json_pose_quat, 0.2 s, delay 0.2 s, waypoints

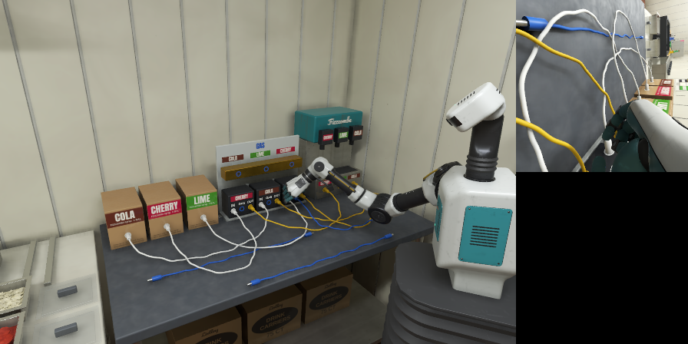R 626 -419 94, 52 -34 -78, 38 91 -14, 12, tips 17 28 107, 17 66 108, 7 43 74, -10 40 66, -22 39 60. Base. Camera 257 925 753, 34 -87 -35, -93 -36 0
{"arm": {"position": [0.626, -0.419, 0.094], "rotation": [0.304, 0.163, 0.930, -0.130], "gripper": 0.012, "thumb": [0.017, 0.028, 0.107], "index": [0.017, 0.066, 0.108], "middle": [0.007, 0.043, 0.074], "ring": [-0.010, 0.040, 0.066], "little": [-0.022, 0.039, 0.060]}, "base": [0.000, 0.000, 0.000]}

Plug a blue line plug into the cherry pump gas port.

{"arm": {"position": [0.627, -0.418, 0.094], "rotation": [0.303, 0.162, 0.930, -0.131], "thumb": [0.017, 0.027, 0.107], "index": [0.018, 0.066, 0.108], "middle": [0.007, 0.044, 0.075], "little": [-0.021, 0.039, 0.060]}, "base": [0.021, 0.026, -0.012]}
